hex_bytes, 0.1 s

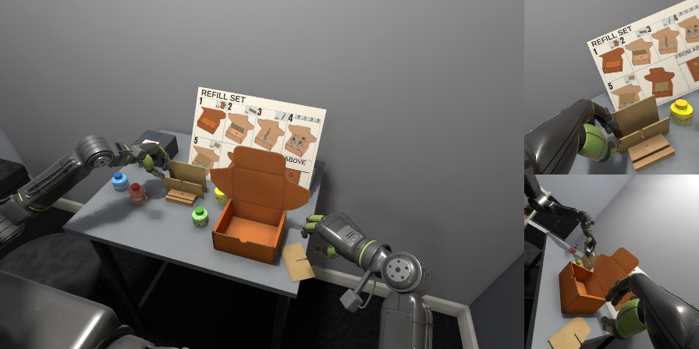R 137 563 424, -26 84 47, -55 -53 65, 26, tips 15 26 125, 23 67 125, 6 67 126, -10 40 66, -21 39 59. L -282 611 710, 35 93 11, -25 20 -95, 15, tips 15 -32 125, 24 -62 126, 6 -62 125, -10 -40 66, -21 -39 59. Base. Camera 1506, 2 65 76, 100 -3 0

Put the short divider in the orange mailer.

7F879C8017847AC8B5BB5800800800800800800800800800800800800800800800800800800800800800D7F800800800800800800800800800800800800800800800800800800
